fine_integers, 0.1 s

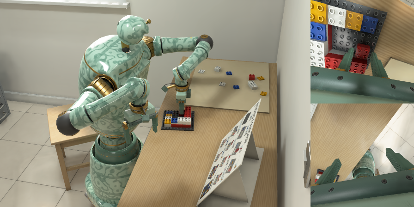R 404 -411 234, 0 0 -100, -55 -83 -1, 110. L 383 65 40, 0 0 -100, -32 95 0, 41. Base. Camera 971 -1417 1144, -37 74 -56, 91 42 -5
40402,-41059,23370,-30028,9033,-54,11000,38344,6489,3988,5022,-30999,-66,4062,0,0,0

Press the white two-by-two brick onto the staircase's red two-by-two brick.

40394,-41052,23364,-30029,9031,-55,11000,38344,6788,6742,5157,-30972,-70,4562,3,9,3
